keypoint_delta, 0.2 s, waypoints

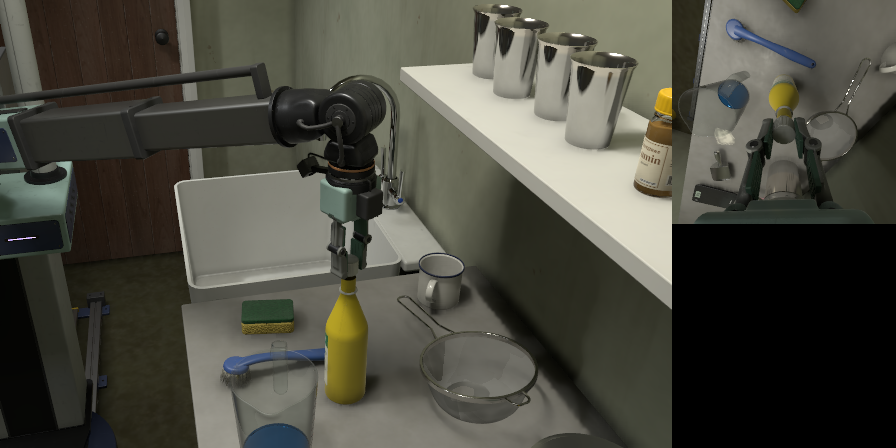R 29 521 842, 1 100 0, 72 0 69, 26. Base. Camera 770, 1 48 88, 100 -2 0

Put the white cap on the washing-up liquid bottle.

R501504500511499511489499490 B500500500
